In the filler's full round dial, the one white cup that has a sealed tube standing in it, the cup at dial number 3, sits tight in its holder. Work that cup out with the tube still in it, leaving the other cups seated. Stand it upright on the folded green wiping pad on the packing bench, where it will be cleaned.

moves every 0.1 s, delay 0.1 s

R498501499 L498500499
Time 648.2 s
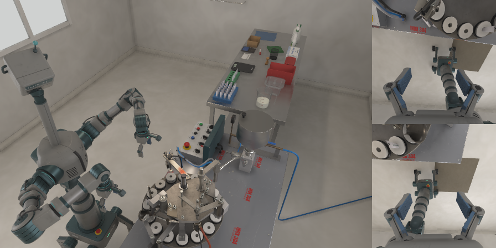C541 R408779418500600500467500406096e347740362 L441773499501600500467500405096e415732570

R502503502500502499500 L498500502
R507506506499505498500 L497500506
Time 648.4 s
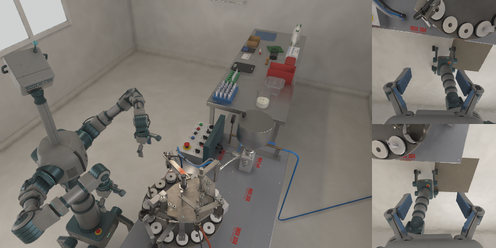C541 R408779418500600500467500406096e347740362 L441773499500600500467500405096e415732570

R513509512498509498500 L496500511
R518511516497513497500 L496500516
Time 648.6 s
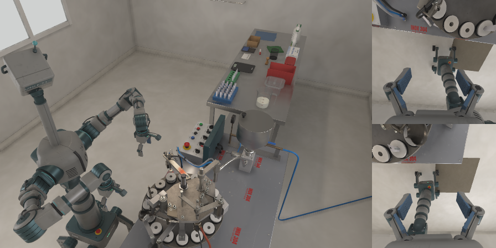C541 R410781420501600499462499408096e349740363 L440773501500600499467500405096e415733572

R522514519497515496500 L495500520
R524515522496516495500 L494501523
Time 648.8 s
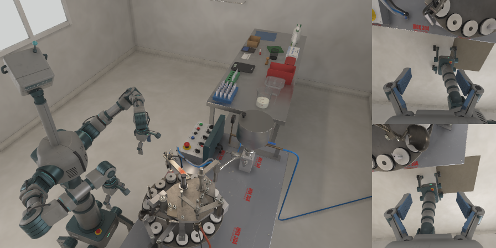C541 R415783424503600496452498412096e353739367 L440773505501600499467500405096e414734575

R525515522496517494500 L493501526
R525516522496518494488e534492540 L492500530
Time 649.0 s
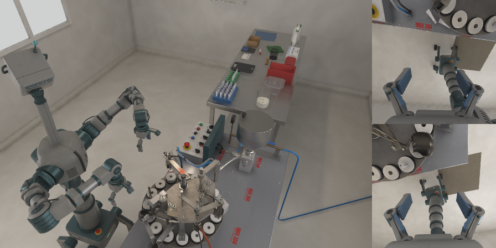C541 R421787429505600492441496419096e359738371 L439773511501600499467499406096e412735580

R525516522497517494500e533493543 L492499529
R525516522497517495500 L493500524
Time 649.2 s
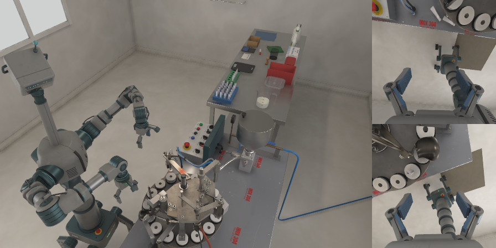C541 R427790434508599488431496428089e364737377 L437773518501600499467499405096e410737586

R523516519497517495500 L495500517
R521515516497517494500 L497500511
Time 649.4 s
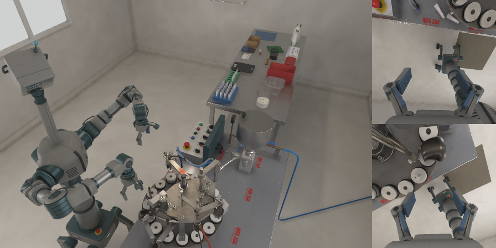C541 R433793440509598484422497438084e370736384 L436773523501600499467499406096e408740590

R519516512497514495500 L497500506
R518518510498509497500
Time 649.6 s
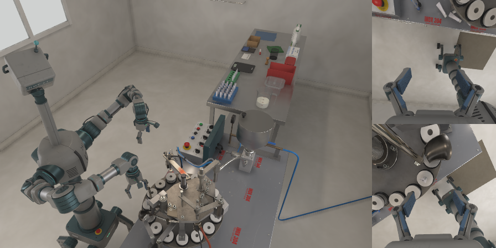C541 R438797443510597480415499448084e374736390 L436773526501600499467499405096e406741592

R515518507499506498500
R510514503499504498500
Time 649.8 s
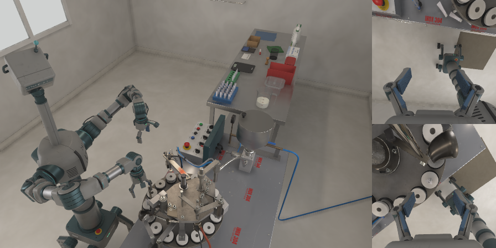C541 R442801445510597478412499453084e378738395 L436773526501600499467500405096e406741593

R505509500499503498500
R501505500
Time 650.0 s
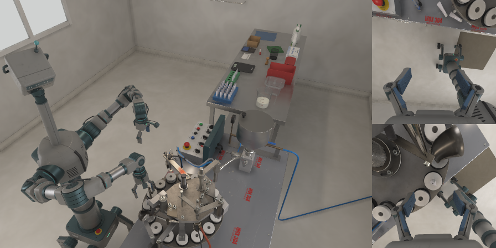C541 R444803446511597477410499456084e380740398 L436773526500600500467500405096e406741593

hold
R499500499
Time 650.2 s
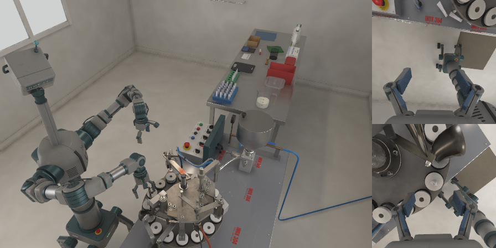C541 R445804446511597476410500457084e381740398 L436773526500600500467500405096e406741593

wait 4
R498501498
R497502497 L498500498e494505510
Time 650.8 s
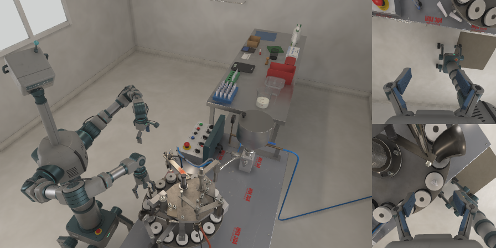C541 R445804446511597476410500456084e381740399 L436773526500600500467500405096e406741593

L497500497
hold
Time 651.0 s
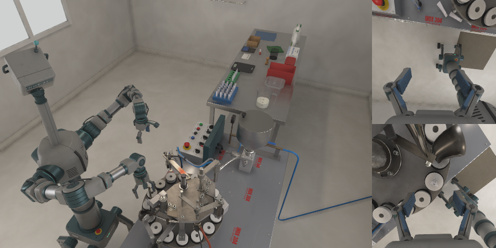C541 R444804446511597476410500456084e380740398 L436773526500600500467500405096e406740593

hold
hold
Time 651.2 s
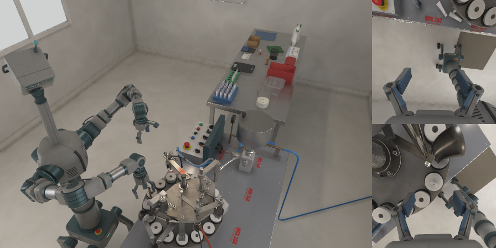C541 R444804446511597476410500456084e380740398 L435773525501600500467500405096e406740593

R500511496 L499500499
R502523493
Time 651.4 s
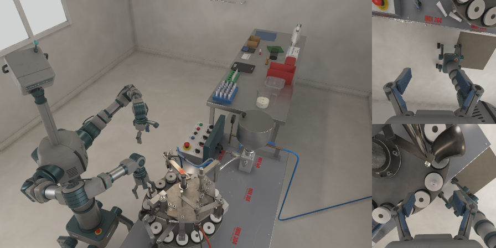C541 R444804446511597476410500456084e380740398 L436773525500600500467500405096e406740593

R503530491
R503530491
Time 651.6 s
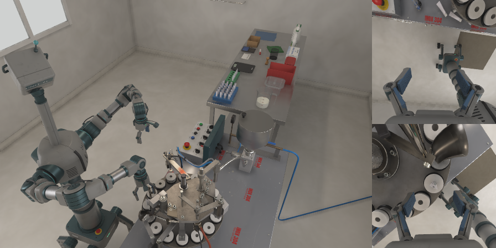C541 R445809445511597477410500456084e381743397 L435773525501600499467500405096e406740593

R502525493501500499500
R501519494
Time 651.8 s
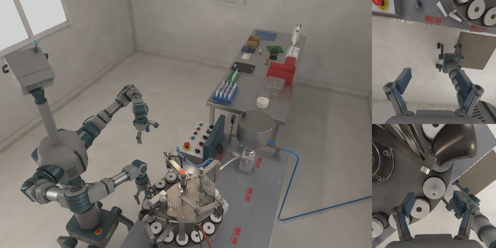C541 R446816443511597476410500456084e382746397 L436773525500600500467500405096e406740593

R500513496
R499507497500500500460
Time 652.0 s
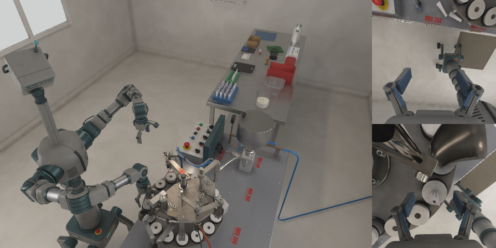C541 R447820442512597477410500456084e383748396 L436773525500600500467500405096e406740593

R499504498500500500460
R498502499500500500460
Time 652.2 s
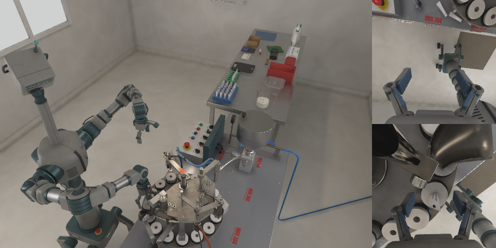C541 R447822441511597477410500456084e383749396 L436773525500600500467500405096e406740593

R498501499500500500460
R498501499500500500460
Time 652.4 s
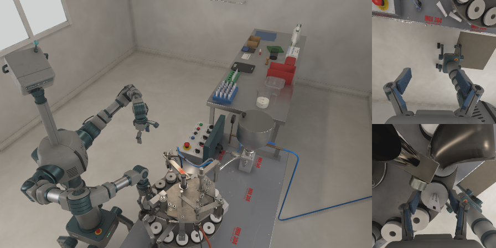C541 R447822441511597477410500456059e383750396 L436773525500600500467500405096e406740593

R499501499500500500490
R499501499500500500490
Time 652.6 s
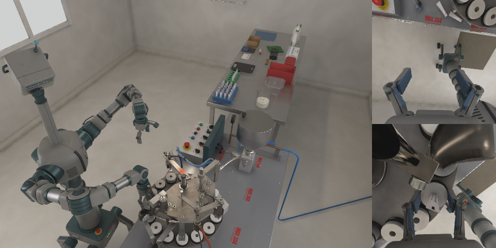C541 R447822441511597477410500456059e383750396 L436773525500600500467500405096e406740593

R498501499500500500490
hold
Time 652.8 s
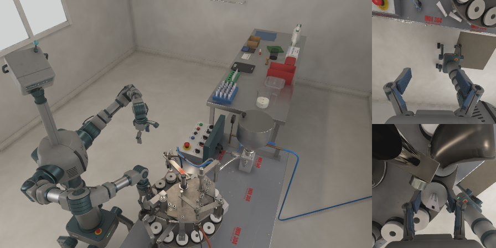C541 R447822441511597477410500456059e383750396 L436773525500600500467500405096e406740593

hold
R498499498
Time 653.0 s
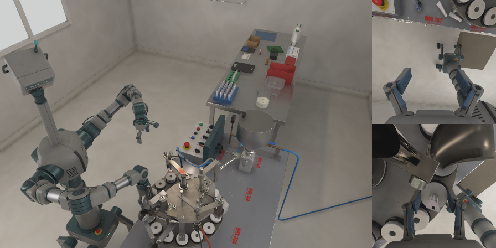C541 R447822441511597477410500456059e383750396 L436773525500600500467500405096e406740593

R498496498
R499493499
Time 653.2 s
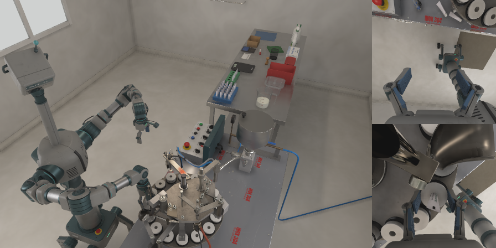C541 R447822441511597477410500456059e383750396 L436773525500600500467500405096e406740593

R499491499
R498488499e505492518
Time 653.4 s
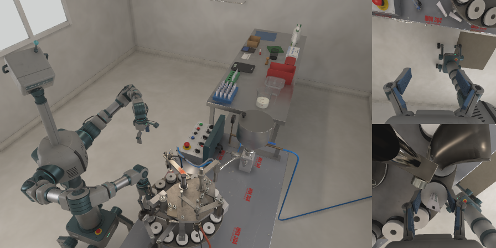C541 R447820441511597477410500456059e383749395 L436773525500600500467500405096e406740593

R498486499e505492518
R498485499
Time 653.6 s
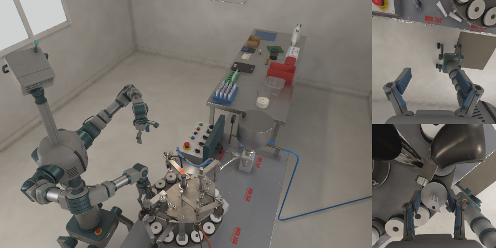C541 R447818441511597477410500456059e382747396 L436773525500600500467500405096e406740593

R498483498
R498479499
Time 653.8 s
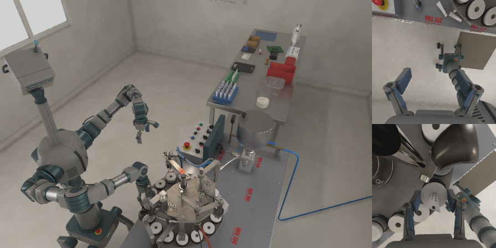C541 R447814441511597477410500456059e382745396 L436773525500600500467500405096e406740593

R495475499500499500500
R488471498500496500500
